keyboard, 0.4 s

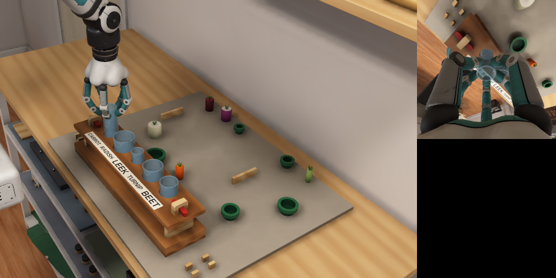R -225 700 1107, -1 100 1, 56 1 -83, 32, tips 0 -26 146, 25 -8 146, 14 19 146, -13 18 146, -23 -8 146. Base. Camera 1729, 2 58 82, 100 -4 0

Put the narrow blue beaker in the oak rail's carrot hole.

> f22 x15
